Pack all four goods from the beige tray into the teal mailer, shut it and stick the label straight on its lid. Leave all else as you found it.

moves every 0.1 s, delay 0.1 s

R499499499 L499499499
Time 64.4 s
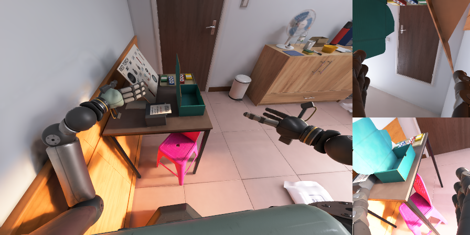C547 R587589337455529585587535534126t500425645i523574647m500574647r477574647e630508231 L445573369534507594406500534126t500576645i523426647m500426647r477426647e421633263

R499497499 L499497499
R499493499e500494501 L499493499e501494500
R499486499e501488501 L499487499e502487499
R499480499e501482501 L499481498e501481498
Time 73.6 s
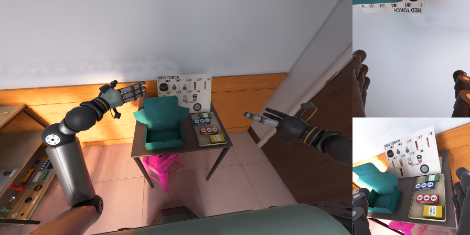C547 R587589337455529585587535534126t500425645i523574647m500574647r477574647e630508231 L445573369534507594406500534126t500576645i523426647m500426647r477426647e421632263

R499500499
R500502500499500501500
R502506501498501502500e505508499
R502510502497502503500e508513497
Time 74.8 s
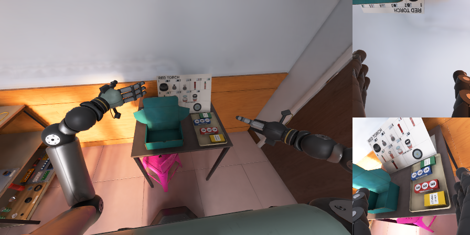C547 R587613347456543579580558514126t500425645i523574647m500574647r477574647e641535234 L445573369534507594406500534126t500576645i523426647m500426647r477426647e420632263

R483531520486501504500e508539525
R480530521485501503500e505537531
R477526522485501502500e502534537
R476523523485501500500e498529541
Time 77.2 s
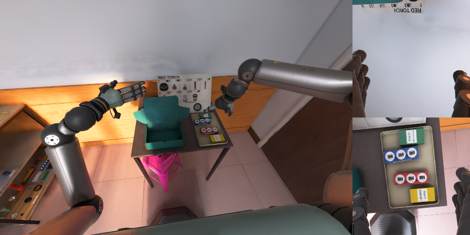C547 R560621375497593536600500507126t500425645i523574647m500574647r477574647e617541303 L445573369534507594406500534126t500576645i523426647m500426647r477426647e421632262

R499499499
hold
R499498498
hold
R499498498
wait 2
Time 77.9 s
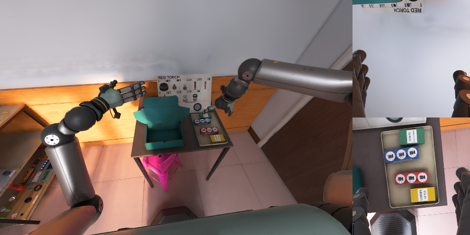C547 R559621375497593536600500507126t500425645i523574647m500574647r477574647e617540303 L445573369534507594406500534126t500576645i523426647m500426647r477426647e421632262

R499514499 L491506495500501506500t500499500i500501500m500501500r500501500
R499530499 L480514491500502514500t500496500i500504500m500504500r500504500
R499540499 L470522488500504521500t500492500i500508500m500508500r500508500
R499543499 L463527486501505527500t500490500i500510500m500510500r500510500
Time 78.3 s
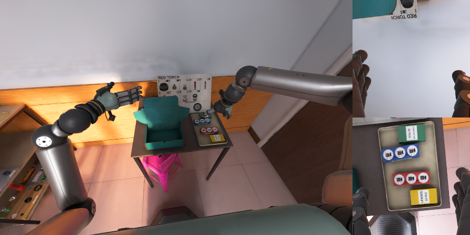C547 R559632375497593536600500507126t500425645i523574647m500574647r477574647e617545304 L438579366535514593409483537124t500572645i523430647m500430647r477430647e411631258

R500544499 L460530485501508532500t500489500i500511500m500511500r500511500
R500543499 L461530484500510536500t500491500i500510500m500510500r500510500e446478471
R500540499 L463528485501511537500t500493500i500511500m500511500r500511500e444471470
R500534499 L467526487501513536500t500494500i500511500m500511500r500511500e448467473
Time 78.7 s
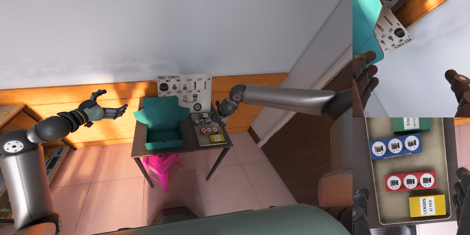C547 R560651375497593535600500507126t500425645i523574647m500574647r477574647e615554306 L421592360536530588435440547100t500561646i523443647m500443647r477443647e389623245

R500519499 L472523489501515535500t500494500i500511500m500511500r500511500e459468483
L476519491501516534500t500493500i500511500m500511500r500511500e467469490
L480516492501518534500t500492499i500511500m500511500r500511500e465462492
L484515493501519533500t500491499i500512500m500512500r500512500e469461497
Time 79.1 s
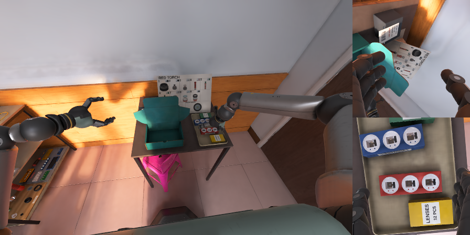C547 R560656375497593536600500507126t500425645i523574647m500574647r477574647e615556307 L411602356536548580486418555080t500554646i523456647m500456647r477456647e373608239

L488513494501520532500t500491500i500511500m500511500r500511500e474461503
L492511496500522531500t500490500i500505500m500505500r500505500e475457506
L495510497500524530500t500490500i500504500m500504500r500504500e481461513
L497508499500525529500t500490500e485464516
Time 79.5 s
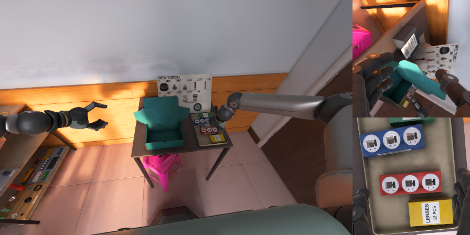C547 R560656375497593536600500507126t500425645i523574647m500574647r477574647e615556307 L407607355534563569542424549061t500544645i523465647m500465647r477465647e362591241

L502507500500526528500t500495500i500501500m500501500r500501500e489465521
L504505501500528527500t500493499i500505499m500505499r500505499e494469526
L507505502500529525500t500499500i500501500m500501500r500501500e499475530
L511505503499530524500t500496500e502476533
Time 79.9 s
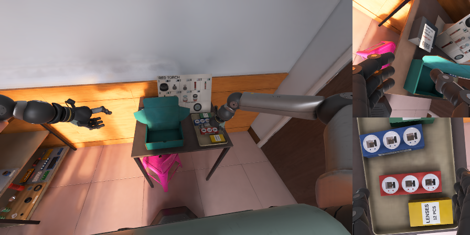C547 R560656375497593536600500507126t500425645i523574647m500574647r477574647e615556307 L408611356531577556583449523051t500537645i523468646m500468646r477468646e359577251

L514504504499531523500e506476537
L516503505499532521500i500499500m500499500r500499500e509477538
L516503505498530518500e510476535
L516503505498527516500e512476534
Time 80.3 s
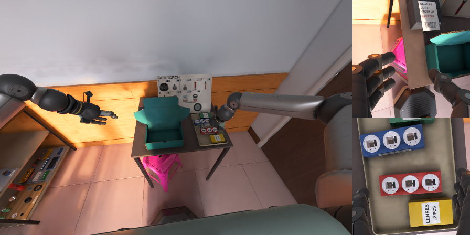C547 R560656375497593536600500507126t500425645i523574647m500574647r477574647e615556307 L414613357528587541596478481050t500535645i523467647m500467647r477467647e362567265

L513502504499521512500e511481527
L510501502499515508500e509485520
L506500501500508504500
L502499500500503501500
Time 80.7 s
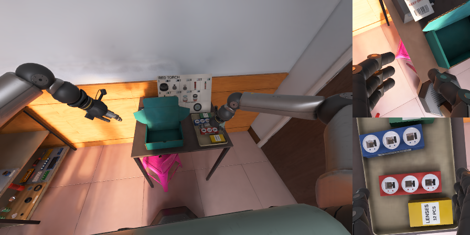C547 R560656375497593536600500507126t500425645i523574647m500574647r477574647e615556306 L418614359525591534591491459050t500535645i523467647m500467647r477467647e365561273

hold
hold
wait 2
R501500500 L501499498
hold
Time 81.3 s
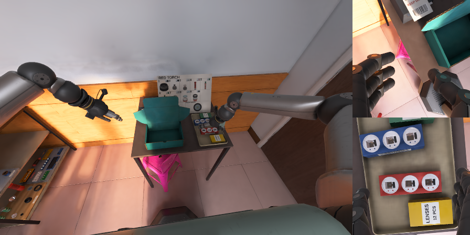C547 R560656375497593536600500507126t500425645i523574647m500574647r477574647e615556307 L419614359525591533590490458050t500535645i523467647m500467647r477467647e365561273

R501499499
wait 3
R499508499
R497517500
R497519500500499500500
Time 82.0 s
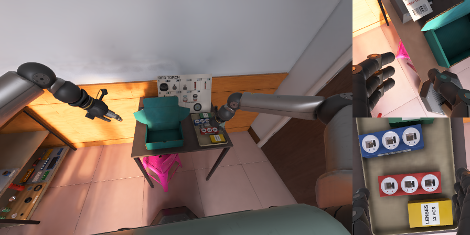C547 R560659375497593536600500507126t500425645i523574647m500574647r477574647e614558308 L419614359525591533590490458050t500535645i523467647m500467647r477467647e365561273

R499516501
R500514501
R500512501
R500507501
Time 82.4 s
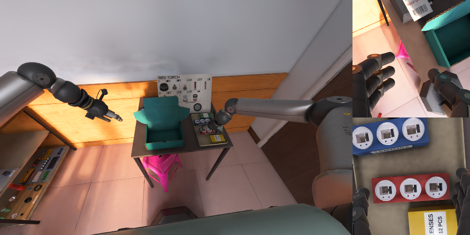C547 R559666376497593536600500508126t500425645i523574647m500574647r477574647e612562309 L419614359525591533590490458050t500535645i523467647m500467647r477467647e365561273

hold
hold
R501500499 L501499499
Rt500501500i500499500m500499500r500498500
Rt500505500i500495500m500495500r500494500
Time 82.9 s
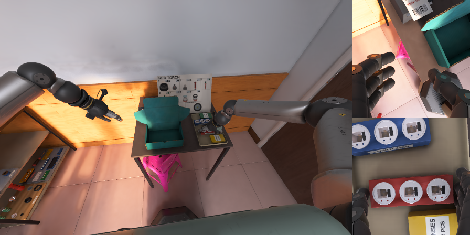C547 R559667376497593536600500508126t500425645i523574647m500574647r477574646e612562309 L419614359525591533590490458050t500535645i523467647m500467647r477467647e366561273

hold
Rt500504500i500496500m500496500r500493501
Ri500499500m500499500r500496501
Rt500503502i500499501m500498501r500495502
Rt500508503i500496502m500496502r500494503
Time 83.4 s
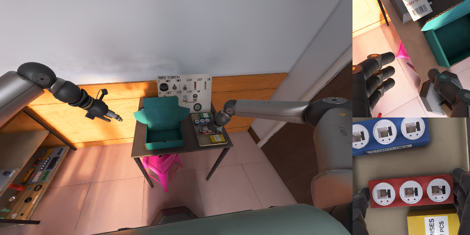C547 R559667376498593536600500508123t500429645i523569647m500569647r477572645e612562309 L419614359525591533590490458050t500535645i523467647m500467647r477467647e365561273

Rt500511504i500494502m500494502r500492503
R499497499t500510503
R496485499501500501500m500493501r500491502
R493470499i500494501m500493502r500495501
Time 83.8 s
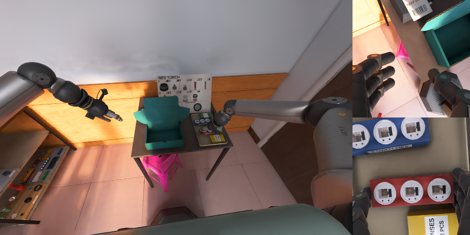C547 R559666376498593536600500508120t500431647i523568647m500569647r477569647e612561309 L419614359525591533590490458050t500535645i523467647m500467647r477467647e365561273

R486460497502500501500e500480502
R478457496502499500500t500509502r500497501
R469462496502499500500
R461469496502499500500
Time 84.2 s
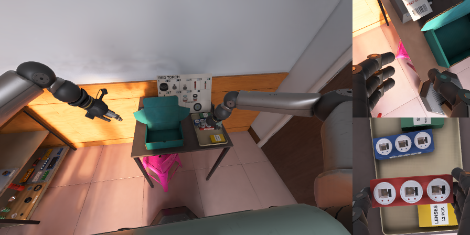C547 R551649376496592539600500508120t500431646i523568647m500568647r477568647e610552310 L419613359525591533590490458050t500535645i523467647m500467647r477467647e365560273

R454480495
R451489495501500500500
R449496495501500500500
R451500494501499500500
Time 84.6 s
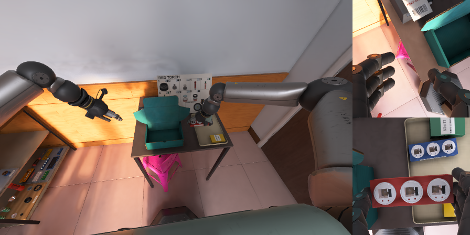C547 R532642374496591540600500509119t500431646i523568647m500568647r477568647e597550319 L419613359525591533590490458050t500535645i523467647m500467647r477467647e366560273

R449501494
R449501494501499500500
R450501494502500500500
R451501494502500501500
